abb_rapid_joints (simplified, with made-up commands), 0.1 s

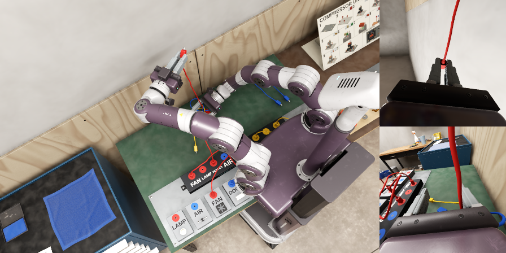R joints -16 43 59 50 -82 -70 -151, 463 145 134, 1 97 -25, 100 -1 0, 70. L joints 27 2 21 80 -91 -97 77, 469 147 626, 33 -94 1, 94 33 -1, 15. Torso joints 793. Base. Camera -119 465 1554, 37 -17 -91, -64 -76 -12
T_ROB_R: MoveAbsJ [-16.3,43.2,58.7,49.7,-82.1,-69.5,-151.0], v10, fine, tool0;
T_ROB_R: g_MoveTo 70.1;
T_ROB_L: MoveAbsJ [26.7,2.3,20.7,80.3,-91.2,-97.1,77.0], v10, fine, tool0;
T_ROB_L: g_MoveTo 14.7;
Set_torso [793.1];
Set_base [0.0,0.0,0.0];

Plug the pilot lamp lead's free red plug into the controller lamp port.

T_ROB_R: MoveAbsJ [-10.5,42.8,60.2,50.5,-85.4,-74.7,-153.0], v300, fine, tool0;
T_ROB_L: g_MoveTo 0.0;
Set_base [0.1,0.0,0.0];
